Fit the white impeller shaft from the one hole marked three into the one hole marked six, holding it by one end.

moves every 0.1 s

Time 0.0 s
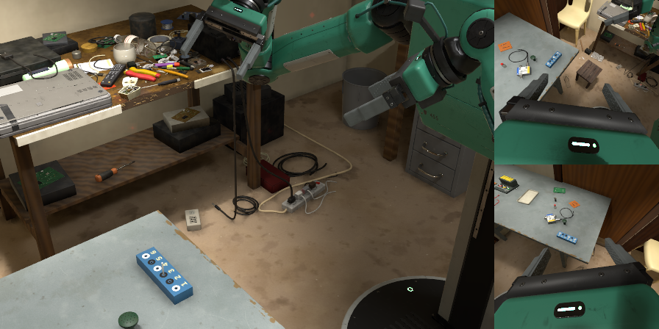C533 R484616512454555430411475539110e511657610 L545611459431564534547505588110e612637376

R501499500 L502499500
R500503497501501499500
R499511493502502498500
R497519487503504496500
R495525481504506494500
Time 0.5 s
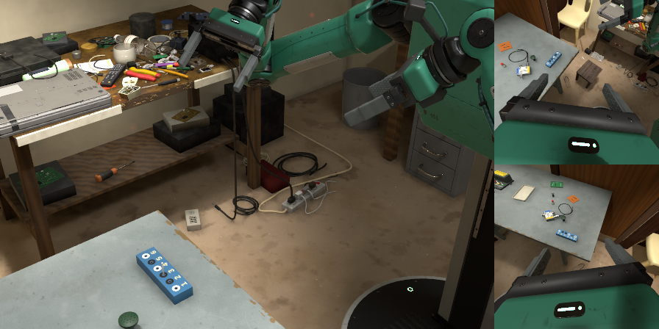C533 R483623508453559434412478543110e510658608 L545611459431564534547505588110e612637376

R492530474505507492500
R490534469506508491491
R489534465506509490500e491511457
R489533463507509490477e492510453
R488532460507509490500e491504454
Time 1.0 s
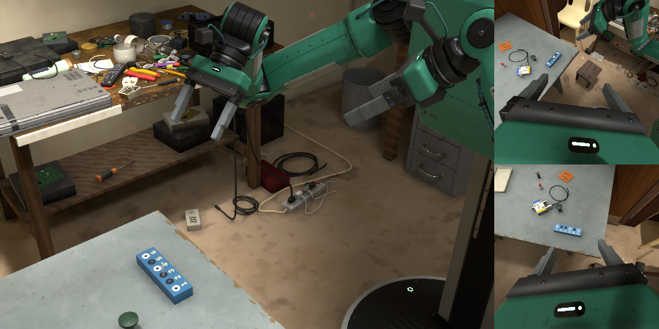C533 R476641489457575450417489554084e505662588 L545611459431564534547505588110e612636376

R488529460507510490482e488493462
R488529460507510490500e489489462
R487528460506509490483e490487463
R488530461506509490500e494492461
R489532463506509490482e498495459
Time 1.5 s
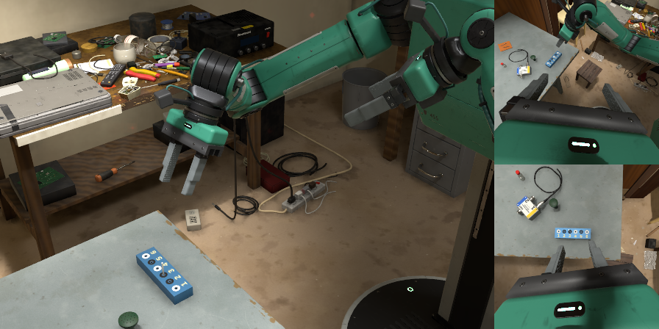C533 R468659467465588467427496568038e499658567 L545611459431564534547505588110e612636376

R490535467506509490500e500496462
R492536473506509491500
R494535480505507493500
R497530487503505494500
R499524493502504496500
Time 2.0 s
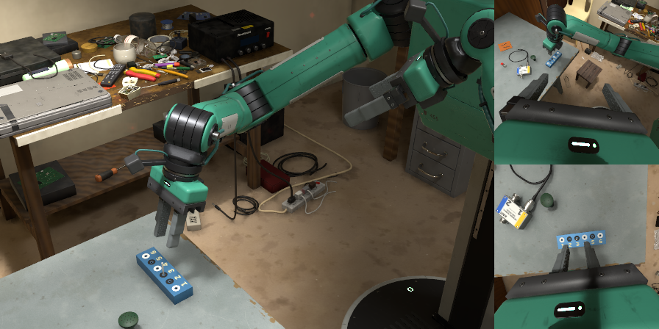C533 R464676455475595480435499576030e501658551 L545611459431564534547504588110e612636376

R499516496
R499508499
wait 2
R501499500
R501499500
hold
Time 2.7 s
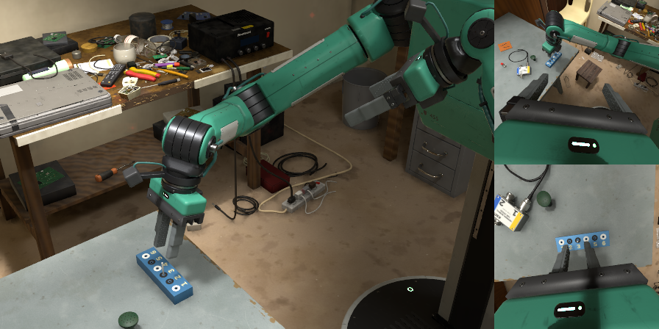C533 R463681454476595481437500577030e502659549 L545611459431564534547504588110e612636376

R502498501
hold
hold
hold
R499504500
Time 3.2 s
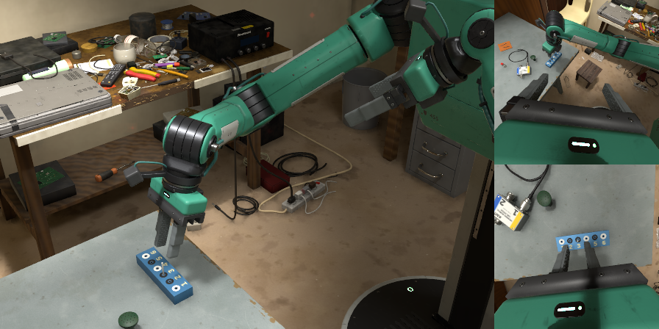C533 R464681454476595481437500577030e502659549 L545611459431564534547504588110e612636376

R498510500
R498515500
R498517500499500500483
R499515501
R500511501
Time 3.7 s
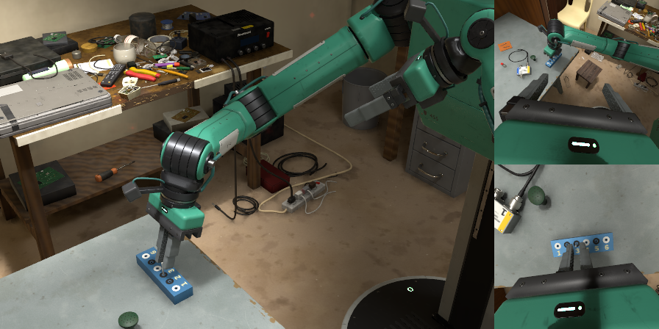C533 R462689454476595480437500577013e503662550 L545611459431564534547504588110e612636376

R501505500
R501501500
hold
R501499501500500500487
hold
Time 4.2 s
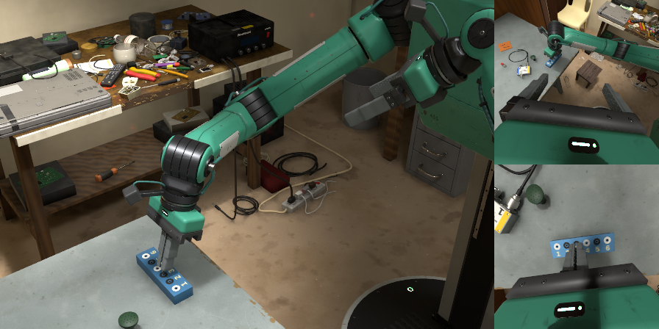C533 R462690454476595480437500577002e503662551 L545611459431564534547504588110e612636376

hold
hold
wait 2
R501495501
R501491501
R501489500
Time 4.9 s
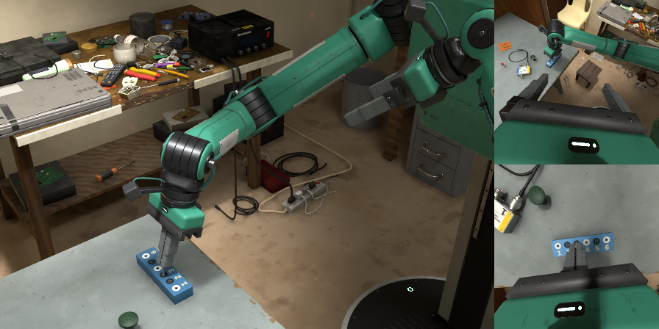C533 R462688454476595480437500577002e503662551 L545611459431564534547504588110e612636376

R500488501
R497487505
R492488511
R487491518e497498509
R484495522
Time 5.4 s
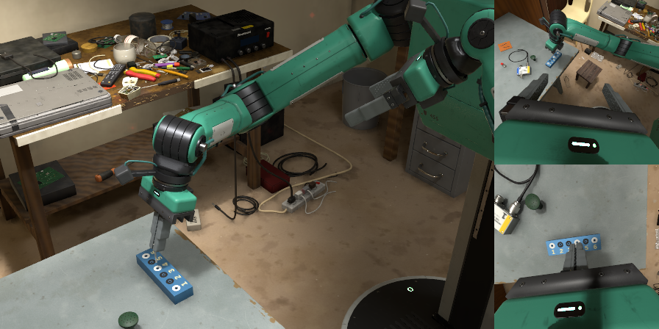C533 R459683458476595480437500577002e501660553 L545611459431564534547504588110e612636376

R484500522
R486503519
R491505513
R495505508
R499503503
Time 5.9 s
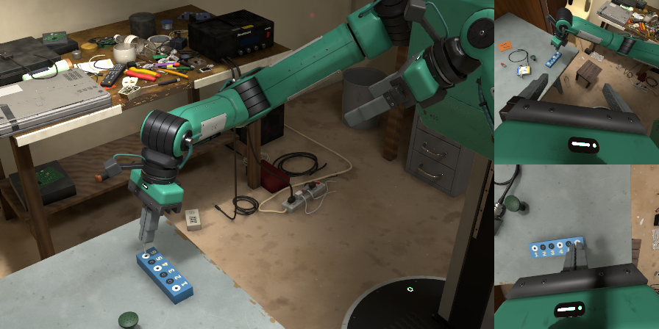C533 R452685467476595480437500577002e501660560 L545611459431564534547504588110e612636376

R500501501
hold
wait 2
R501500501
R502501501
R502502500
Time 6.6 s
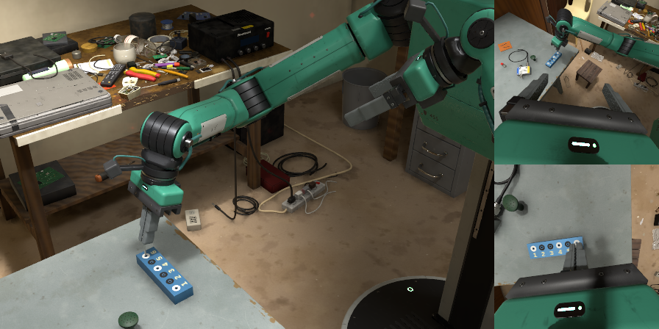C533 R452686467476595480437500577002e501660561 L545611459431564534547504588110e612636376

R501502500
R501503500
R501504501
R501504501
R501504501
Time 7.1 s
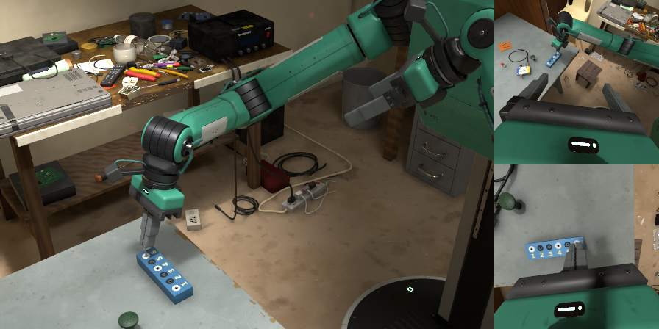C533 R453688467476595480437500577002e501661561 L545611459431564534547504588110e612636376

R501504500
R500503500
R500502500
R501501501
hold
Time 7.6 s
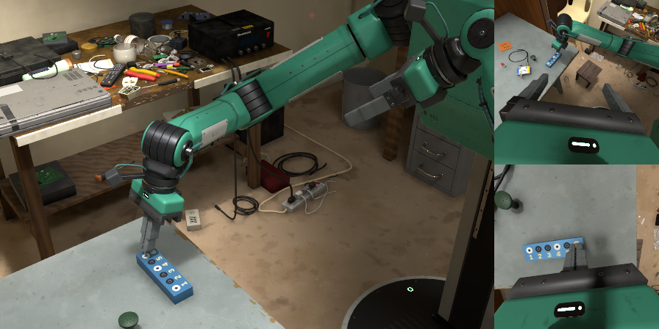C533 R452691467476595480437500577002e502662561 L545611459431564534547504588110e612636376

hold
R501500500500500500514
hold
hold
hold
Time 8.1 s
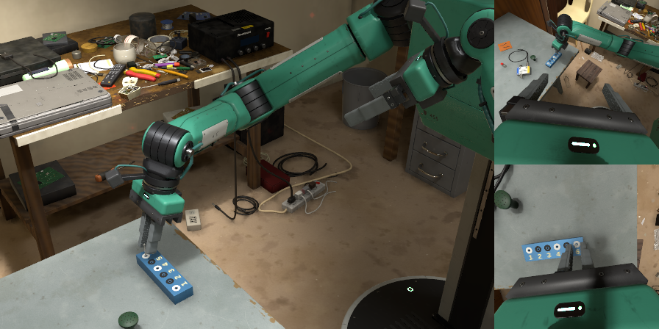C533 R452691467476595480437500577016e502662561 L545611459431564534547504588110e612636376

R501497501500500500511
R501491501
R502483501500500500511
R503475503
R506470505500500500511
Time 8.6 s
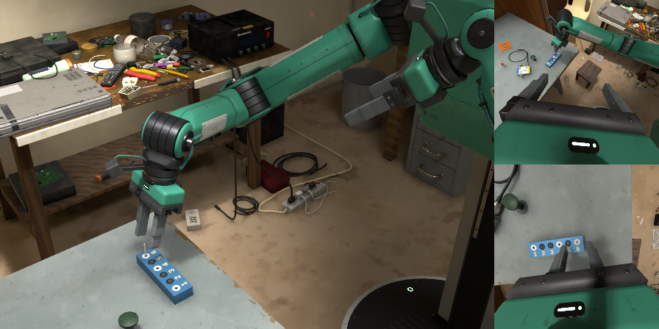C533 R453686467476595480437500577038e500659561 L545611459431564534547504588110e612636376

R510466507
R513463510500500500511e496492501
R515467512
R515473512e494489508
R512479511e492484511
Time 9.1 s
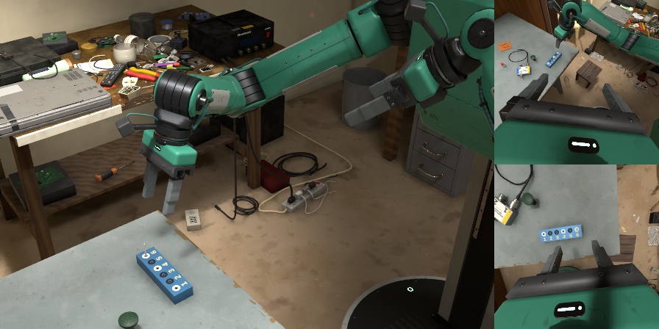C533 R460667473476595480437500577060e498654565 L545611459431564534547504588110e612637376

R510485508e494488508
R506492505
hold
hold
hold
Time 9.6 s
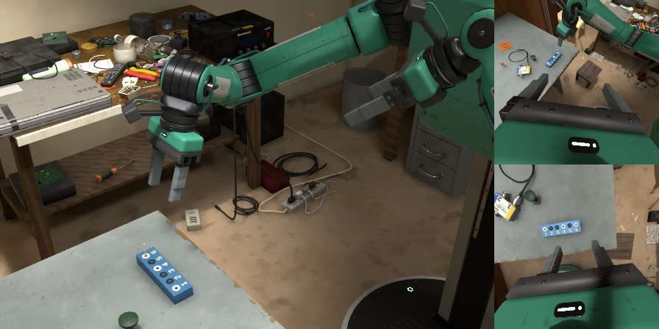C533 R462663475476595480437500577060e496651567 L545611459431564534547504588110e612636376

hold
hold
hold
hold
hold
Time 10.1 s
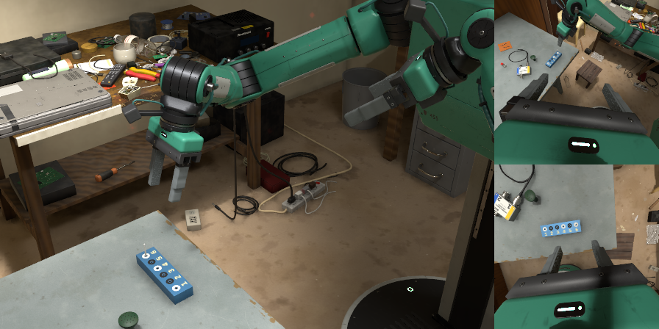C533 R462663475476595480437500577060e496651567 L545611459431564534547504588110e612636376

hold
hold
hold
hold
hold
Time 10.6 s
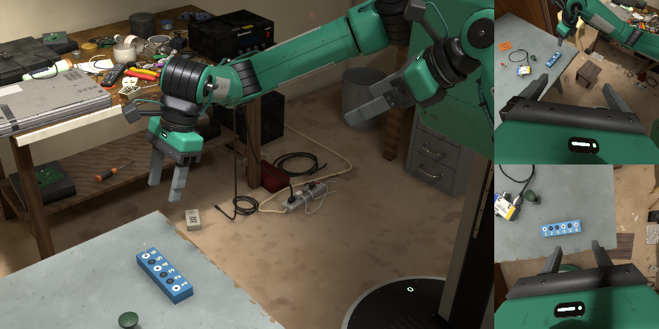C533 R462663475476595480437500577060e496651567 L545611459431564534547504588110e612636376

done
